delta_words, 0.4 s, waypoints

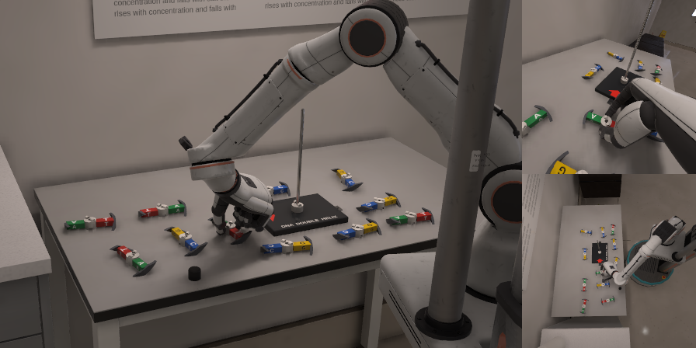R -45 772 1544, -24 91 33, 81 0 59, 10, tips 21 44 176, 22 89 178, 9 62 98, -14 57 88, -30 57 79. Camera 794, 1 38 92, 100 -3 0

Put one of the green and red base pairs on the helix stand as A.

R right 5 up 27 away 1 tipaway 0 close 10t500506498i501494498m500500494r500501494l500501496
